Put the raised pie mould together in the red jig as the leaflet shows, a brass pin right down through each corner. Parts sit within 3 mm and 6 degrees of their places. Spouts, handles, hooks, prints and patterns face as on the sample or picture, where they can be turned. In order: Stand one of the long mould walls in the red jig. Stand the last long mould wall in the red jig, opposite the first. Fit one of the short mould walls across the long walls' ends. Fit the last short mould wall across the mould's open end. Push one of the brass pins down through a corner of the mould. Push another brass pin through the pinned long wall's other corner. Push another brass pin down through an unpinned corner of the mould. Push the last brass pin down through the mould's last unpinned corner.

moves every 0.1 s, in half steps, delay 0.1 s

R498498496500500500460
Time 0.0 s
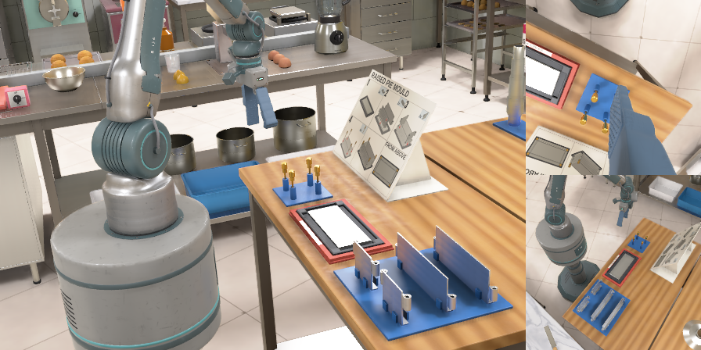C523 R483652688499600500454500589090e443531622

R505500491502502499460
R511502482501504497460
R526506466502510495460
R542512446503518492474
R558518430506526489500
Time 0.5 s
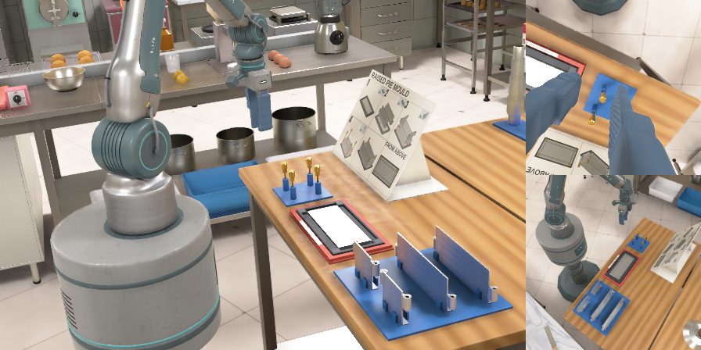C523 R489654681503600501461500592024e444530619

R565522420504532485500
R570524416504538480500
R571524413504544479500
R571524413501546478500
R571522415500548476500
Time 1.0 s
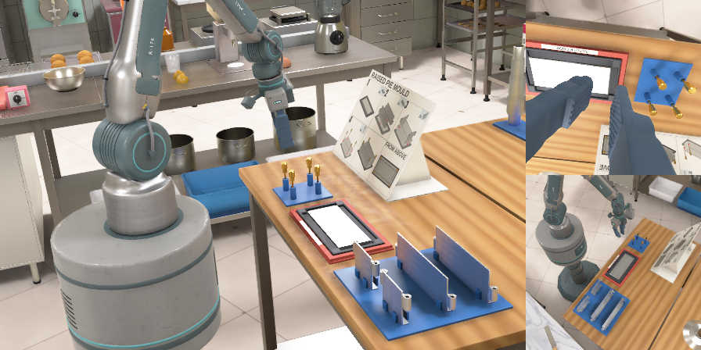C523 R508661660519598501495499600024e447529613

R569522419498546477500
R562520424496544477500
R559518425492544477500
R559518425492546477500
R563520421490548478500
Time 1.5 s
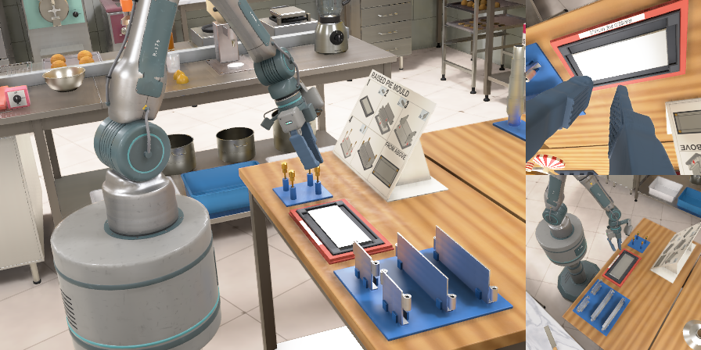C523 R525667640535593487536500593024e455532614

R569520414488550477500
R573522408485552476500
R572522406481554478500
R572522406480552480500
R570520407481548482500
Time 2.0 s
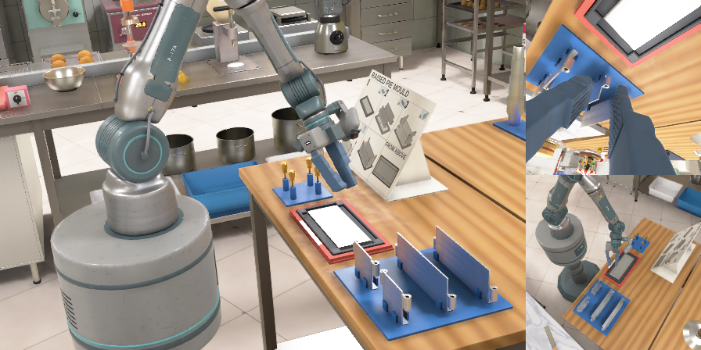C523 R543673617538582458574501567024e473541618

R565520411482544484500
R563520415481540487500
R559520421482534490500
R555518427486530493500
R545514438489522494500
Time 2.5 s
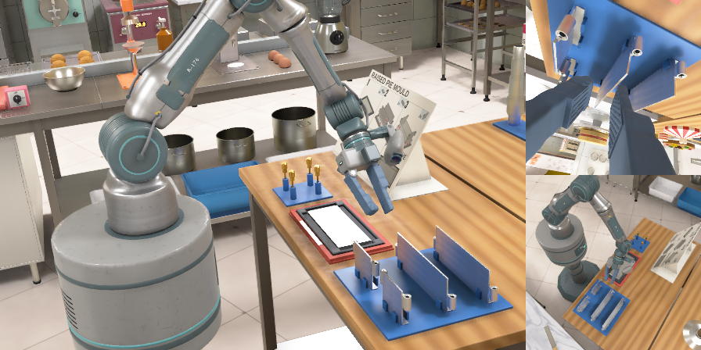C523 R560679595526572435593501538024e492555617

R534510454491514495500
R522504470494508496500
R510500484497504497500
R503500492
hold
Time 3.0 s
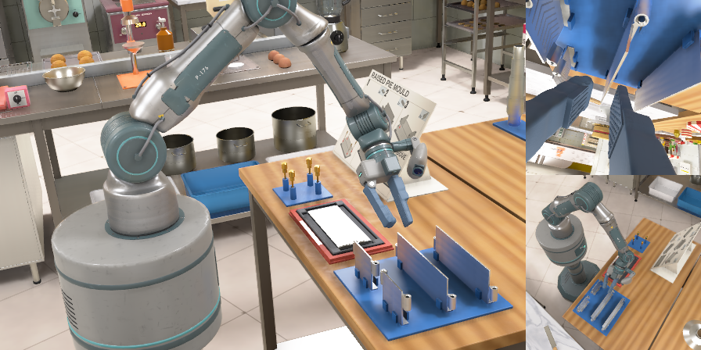C523 R565681588522568430595500531024e498560615

hold
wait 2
R498496501
R496494502
hold
R496496500
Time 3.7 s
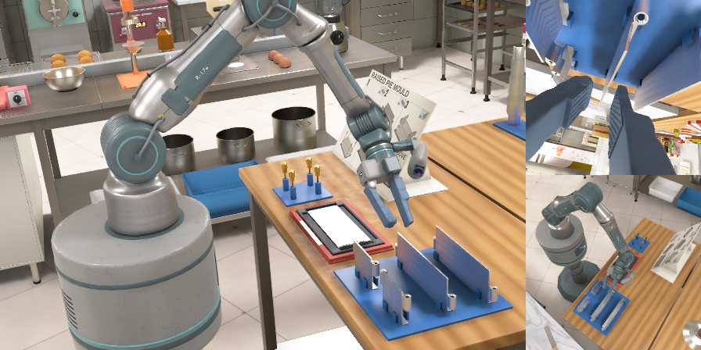C523 R565681588522568430595500531024e497560615

hold
hold
R500506491
R504518480500502500500
R511530466
R513538457
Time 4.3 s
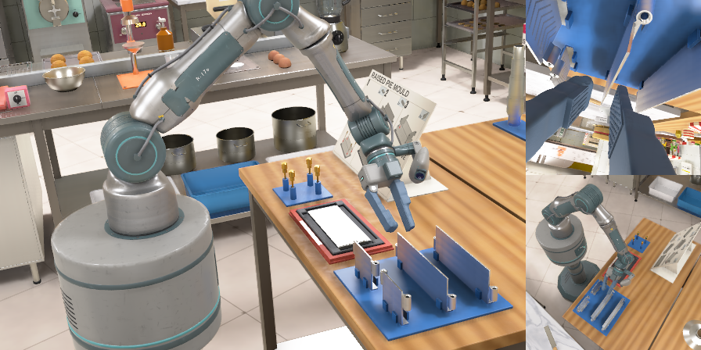C523 R567685584521568430595500530024e500563613

R511544451
R510542454
R510534463
R505526472
R499514483
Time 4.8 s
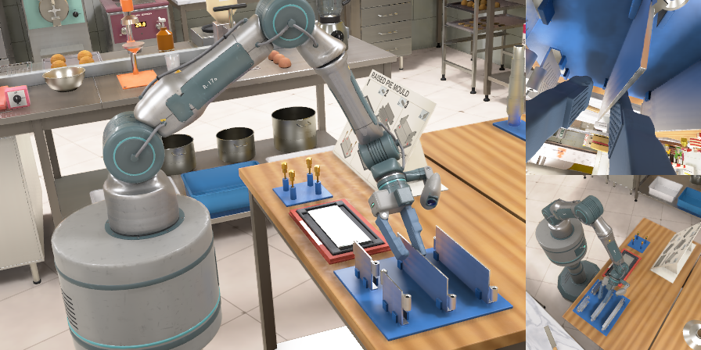C523 R570695573521568430595500530024e507570608

R496506491
R497500497
hold
hold
R496496502500500500476
hold
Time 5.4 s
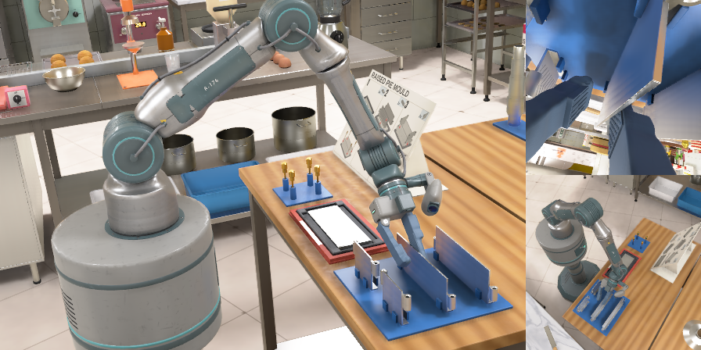C523 R570696572522568430595501530023e508571607

hold
hold
R497498499
hold
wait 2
R496484502
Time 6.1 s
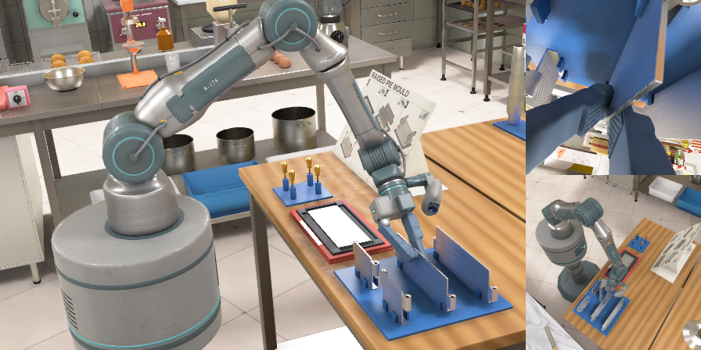C523 R570696572521568430595501530002e508571607

R496466502
R495444509
R490434522
R477452556
R467478587
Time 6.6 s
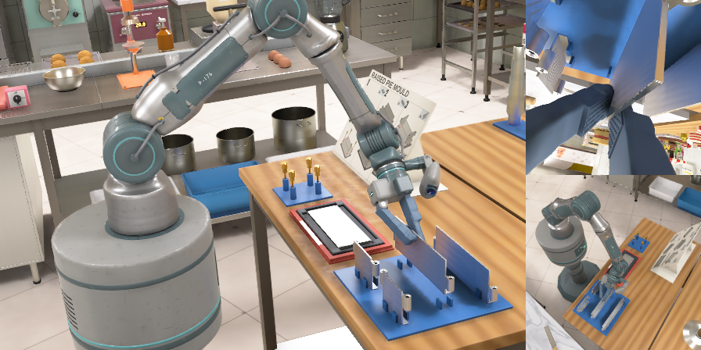C523 R567685580522569431595500530002e501562609

R463496607
R460500610
R456504612
R456506616
R457506618
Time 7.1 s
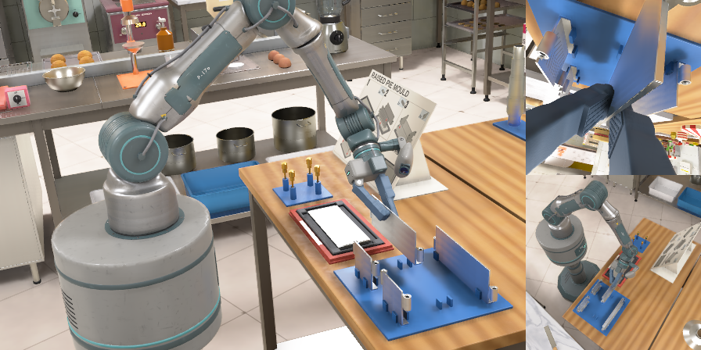C523 R557686606522568430595500530002e495563627

R458506616502500499500
R458508611
R460508606
R464510600
R468512589
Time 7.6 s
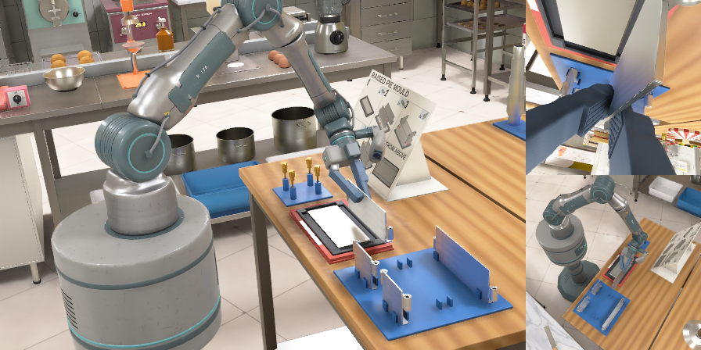C523 R547688635522568430595500530002e488568643

R476512568
R482510548
R489510525
R496506511
R498502501
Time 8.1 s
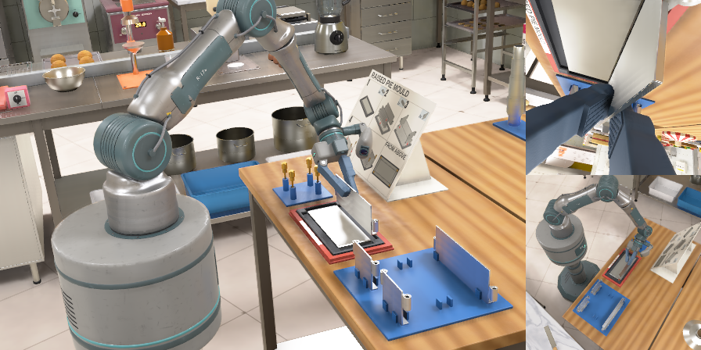C523 R543691648522569431595500530002e486573651

hold
hold
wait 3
R502498495
hold
hold
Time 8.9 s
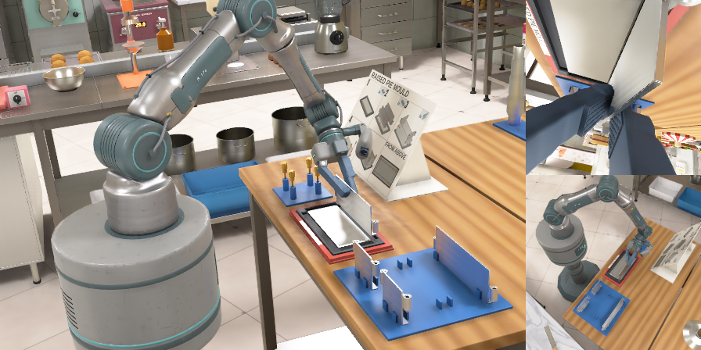C523 R543692647522569431595500530002e486573651

hold
R499502498
R497508499
R497514499
R499514498
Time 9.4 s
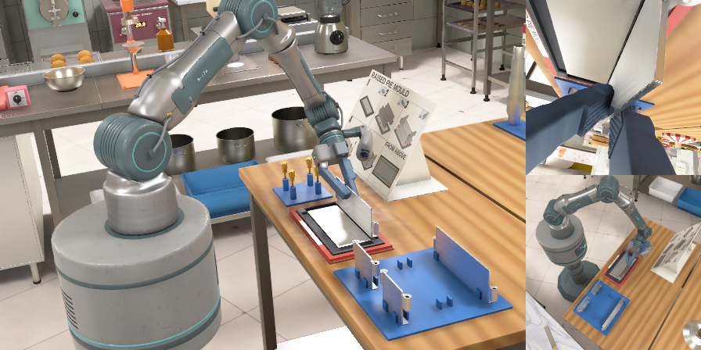C523 R543694647522569431595500530002e487574651

R499510498
R499506498
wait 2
R498498496
hold
R498498496500500500518
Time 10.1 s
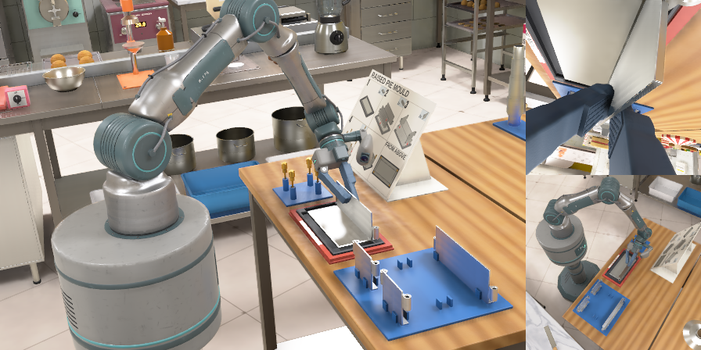C523 R543696647522569431595500530002e487576652

hold
hold
hold
R499496498
R504488500
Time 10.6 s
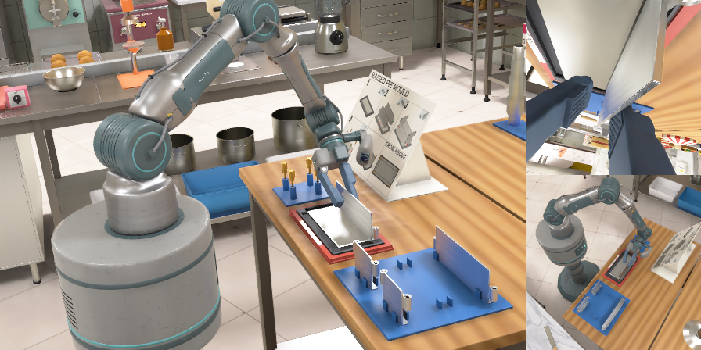C523 R543695647522568430595500530024e487576652

R507472501
R506446499
R506428493
R524438465
R546460436500502500500
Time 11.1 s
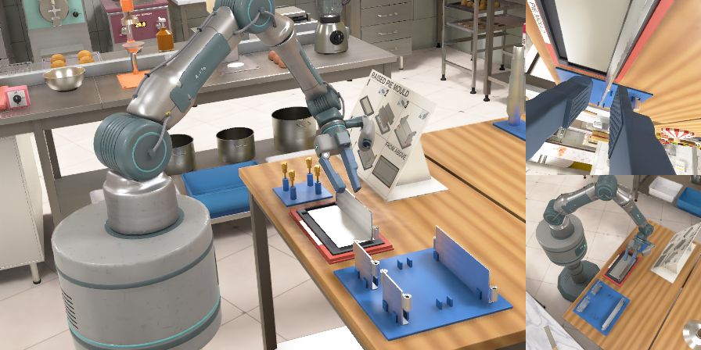C523 R547682643522569431595500530024e485568647

R563478415
R567486411497500499500
R567488406
R571490404
R572490402499502498500
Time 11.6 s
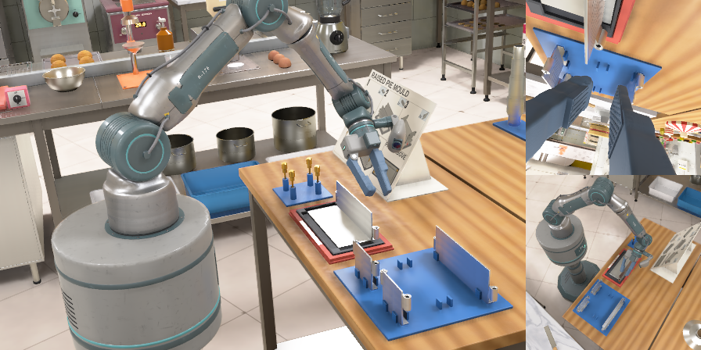C523 R566679620521568430596500529024e494566633

R570494403497502499500
R570496407
R565500411
R560504418
R551510429498498496500
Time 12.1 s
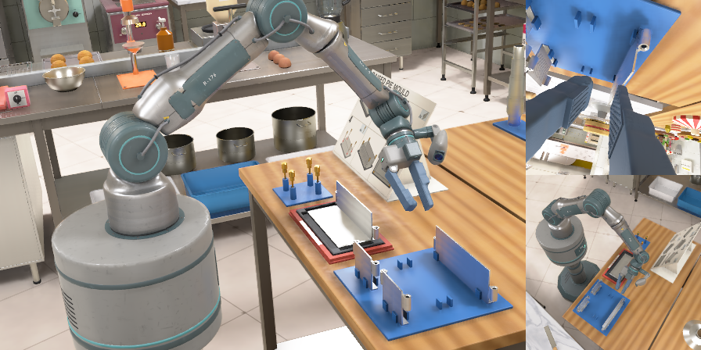C523 R584680596520567429596501528024e504571620

R538514448
R525516467497500499500
R511514486
R502510495
hold
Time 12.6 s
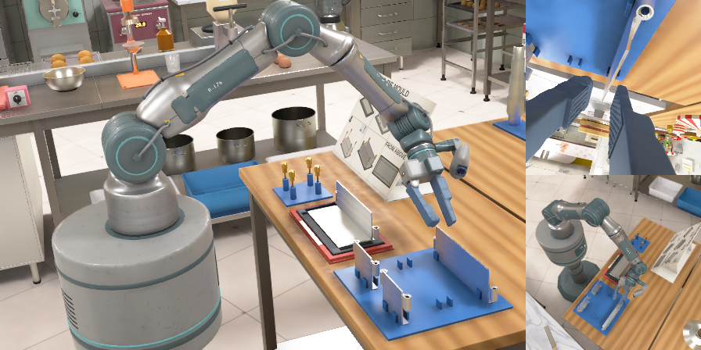C523 R589684590521566428596501528024e509576616

hold
R498496501
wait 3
R496496502
R495496504
hold
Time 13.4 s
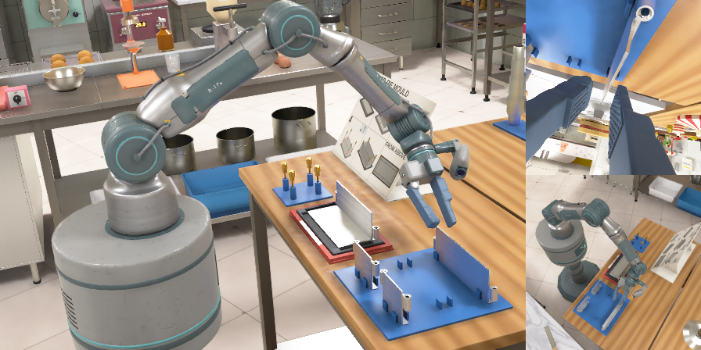C523 R589684590521566428596500528024e509576616

hold
hold
R501510488
R505522476
R509536461
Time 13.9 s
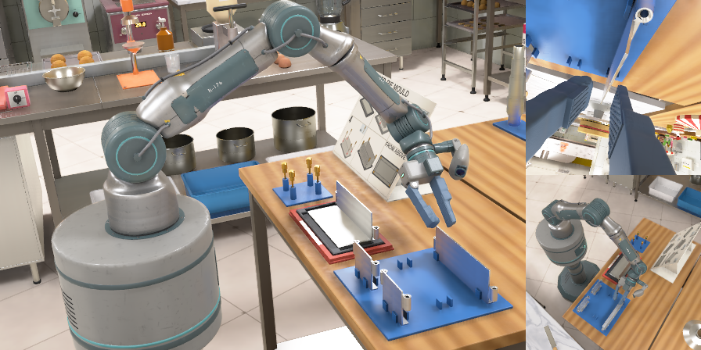C523 R589686589521566428596500528024e510578615

R512540453
R510540454
R507530462
R500518476
R497508488
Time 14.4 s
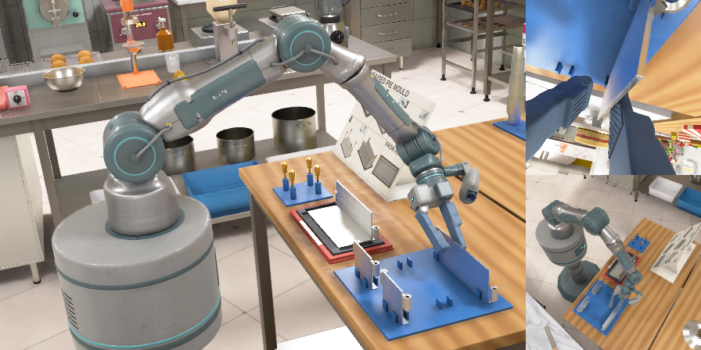C523 R592695578521566428596501528024e514584610

hold
R496498500
hold
R496496500500500500476
hold
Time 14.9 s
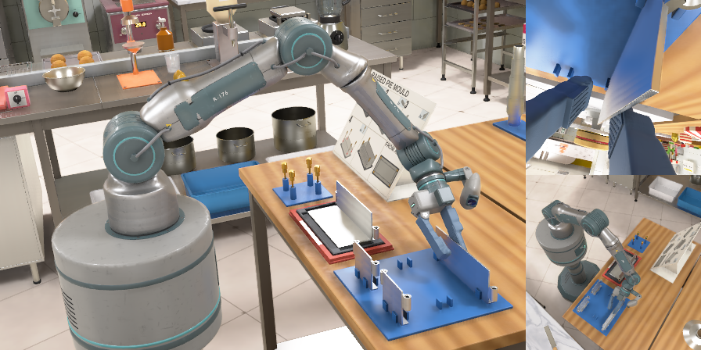C523 R592696577521566428596500528024e514584609

hold
hold
hold
hold
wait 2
R498484501
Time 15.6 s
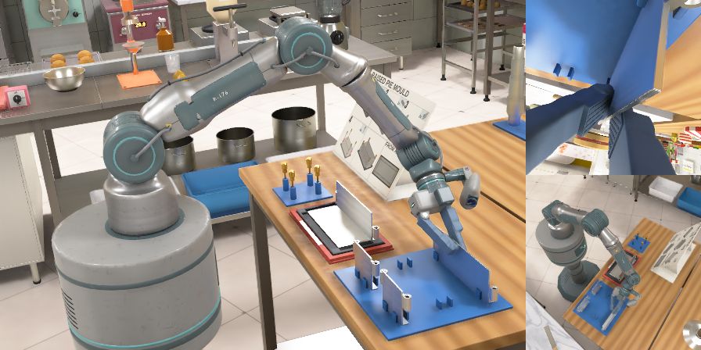C523 R592696577521566428596500529002e514584609

R498466501500500500500
R496438502
R492420506501494502500
R472424526502474510500
R451442546503452521500
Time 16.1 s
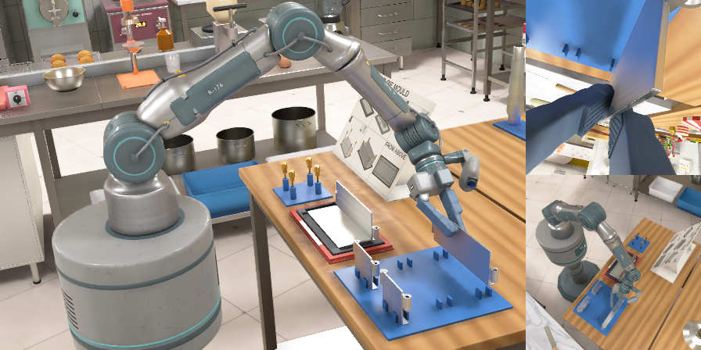C523 R590682579525568431593503536002e507571609

R437456559503438527500
R434464563504432529500
R433470561504428529500
R435474560505426526500
R437476559506424524500
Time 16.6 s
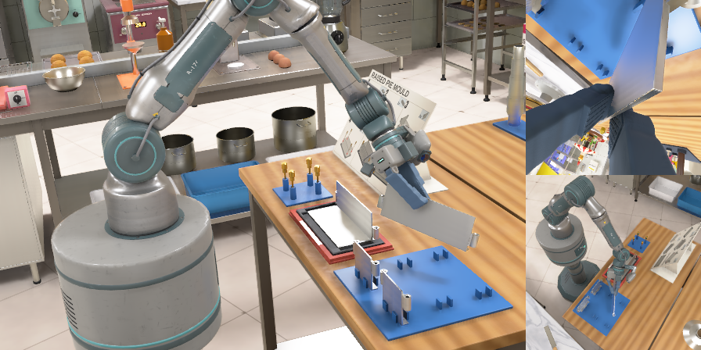C523 R574673594544578455551519584002e488549607

R439476560505424522500
R439478558506422517500
R439478558506422513500
R437478559505422511500
R437478559506422508500
